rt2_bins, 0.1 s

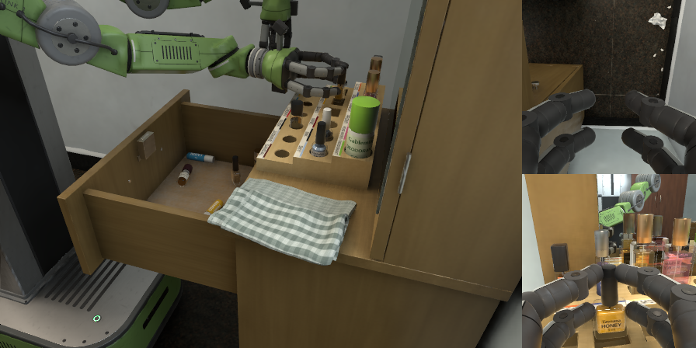R 639 146 265, 99 -12 0, -12 -99 0, 8, tips 19 -11 146, 18 12 146, -18 22 146, -18 -20 146. L 453 371 211, 0 0 -100, -1 100 0, 23, tips 19 20 146, 18 -19 146, -18 -19 147, -18 20 147. Base. Camera 725 -613 564, -24 78 -57, 95 30 1

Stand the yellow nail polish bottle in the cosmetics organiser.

0 128 128 126 128 128 128 255 128 128 128 128 128 128 128 128 128 128 128 128 128 128 128 128 128 128 208 128 128 128 128 128 128 128 128 128 128 128 128 128 128 128
